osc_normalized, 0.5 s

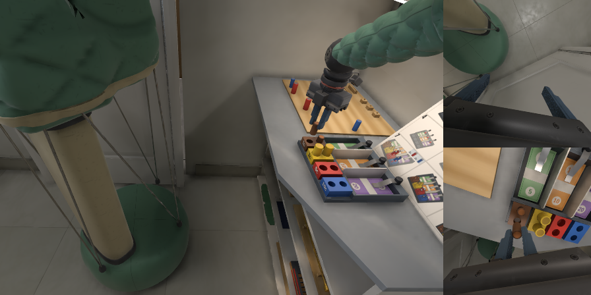R 389 -570 894, 0 0 -100, -30 -96 0, 19. L 13 352 656, 0 0 -100, 0 100 0, 110. Base. Camera -295 -707 1306, 61 44 -65, 63 -77 7

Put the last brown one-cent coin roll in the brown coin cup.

[0.002, -0.001, -0.199, 0.000, 0.000, 0.000, 1.00, 0.001, -0.001, 0.001, 0.000, 0.000, 0.000, -1.00, 0.000, 0.000, 0.000]
